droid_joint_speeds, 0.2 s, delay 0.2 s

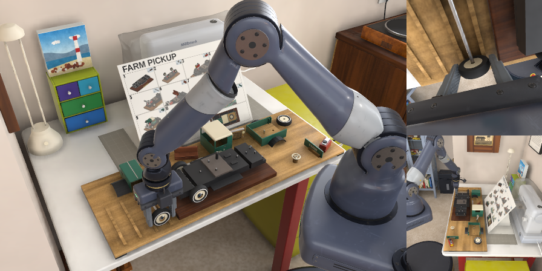R joints -20 56 84 0 40 56, 513 161 44, 1 0 -100, -59 -81 -1, 53. Torso joints 534. Camera 149 732 822, 31 -73 -61, -92 -39 0

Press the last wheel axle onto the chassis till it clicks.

[0.00, -0.15, 0.02, 0.00, 0.12, 0.00, 0.63, 0.000]
